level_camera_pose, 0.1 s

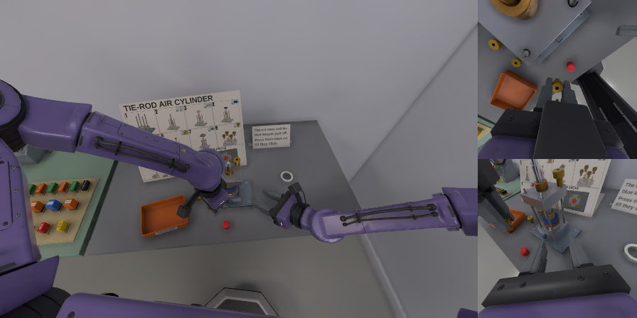R 74 583 300, -68 45 58, 65 -1 76, 44. L -77 572 264, 0 100 0, 68 0 -74, 22. Base. Head 6 51. Camera 680, 0 78 62, 100 0 0
R518646325432545558565499576044 L481643316500600500568500426022 B500500500 E500500

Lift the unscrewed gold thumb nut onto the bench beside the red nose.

L480652312500600500524500403000
